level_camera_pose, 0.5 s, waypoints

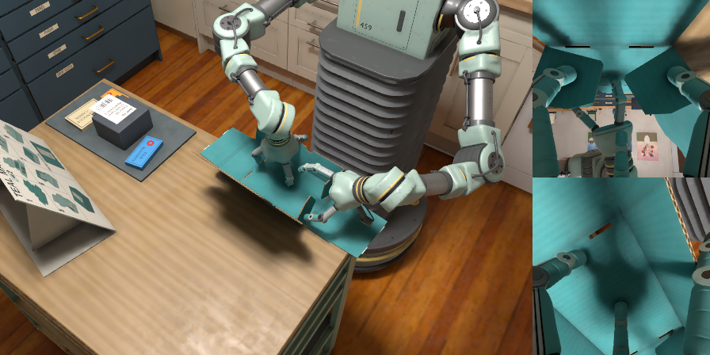R 31 1004 878, 7 97 25, 98 -2 -18, 121, tips 0 -53 147, 87 50 137, -44 25 145. L 114 960 752, -59 65 48, -30 38 -87, 117, tips 0 67 147, 58 -32 147, -57 -33 147. Base. Camera 1031, -1 77 64, 100 1 0
R508751470507597525598498482121t500500500i500500500m500500500 L528740438441565548470538413117t500500500i500500500m500500500 B500500500

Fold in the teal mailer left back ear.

R508754470506596528598499482126t500499500i501501499m490503501 L520740445441564549469538413115t500497500i499499500
